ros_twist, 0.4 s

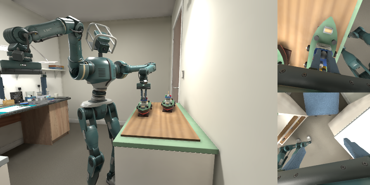R 355 -580 264, 0 0 -100, 0 -100 0, 110. L 401 135 152, 1 0 -100, -86 -51 0, 17. Base. Camera 995 -687 330, -61 78 -13, 79 62 0

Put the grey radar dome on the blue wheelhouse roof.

right_twist: {linear: {x: 0.000, y: 0.000, z: 0.000}, angular: {x: 0.00, y: 0.00, z: 0.00}}
right_gripper: {position: 0.110}
left_twist: {linear: {x: 0.001, y: -0.002, z: 0.010}, angular: {x: 0.00, y: -0.01, z: 0.00}}
left_gripper: {position: 0.032}
cmd_vel: {linear: {x: 0.000, y: 0.000}, angular: {z: 0.000}}
